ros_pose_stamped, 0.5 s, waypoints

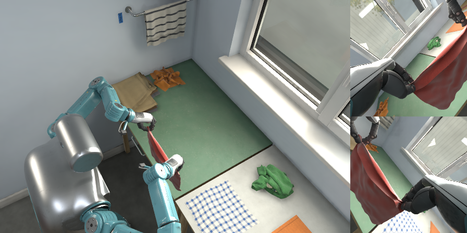R 460 -166 1096, 20 6 -98, 93 29 21, 0, tips 14 35 125, 21 48 125, 4 51 126. L 461 86 1096, 21 -4 -98, -96 20 -21, 0, tips 15 -39 123, 21 -54 125, 4 -55 124. Base. Camera 111 -658 2218, 35 52 -78, 85 -52 3
right_pose: {position: {x: 0.4602, y: -0.1662, z: 1.0957}, orientation: {x: 0.590, y: 0.800, z: 0.085, w: 0.064}}
right_gripper: {position: 0.0000}
right_thumb: {thumb_x: 0.0139, thumb_y: 0.0347, thumb_z: 0.1252}
right_index: {index_x: 0.0212, index_y: 0.0480, index_z: 0.1249}
right_middle: {middle_x: 0.0044, middle_y: 0.0511, middle_z: 0.1258}
left_pose: {position: {x: 0.4614, y: 0.0858, z: 1.0957}, orientation: {x: -0.628, y: 0.771, z: -0.082, w: 0.067}}
left_gripper: {position: 0.0005}
left_thumb: {thumb_x: 0.0154, thumb_y: -0.0386, thumb_z: 0.1227}
left_index: {index_x: 0.0208, index_y: -0.0536, index_z: 0.1246}
left_middle: {middle_x: 0.0038, middle_y: -0.0545, middle_z: 0.1241}
base: {forward: 0.0000, left: 0.0000, turn_left: 0.000}

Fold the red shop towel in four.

right_pose: {position: {x: 0.4417, y: -0.1447, z: 1.0607}, orientation: {x: 0.592, y: 0.802, z: 0.068, w: 0.048}}
right_thumb: {thumb_x: 0.0162, thumb_y: 0.0487, thumb_z: 0.1212}
right_index: {index_x: 0.0201, index_y: 0.0405, index_z: 0.1227}
right_middle: {middle_x: 0.0047, middle_y: 0.0461, middle_z: 0.1233}
left_pose: {position: {x: 0.4429, y: 0.1094, z: 1.0609}, orientation: {x: -0.629, y: 0.773, z: -0.065, w: 0.054}}
left_gripper: {position: 0.0000}
left_thumb: {thumb_x: 0.0162, thumb_y: -0.0442, thumb_z: 0.1209}
left_index: {index_x: 0.0205, index_y: -0.0494, index_z: 0.1231}
left_middle: {middle_x: 0.0039, middle_y: -0.0543, middle_z: 0.1238}
base: {forward: 0.0002, left: 0.0001, turn_left: 0.000}
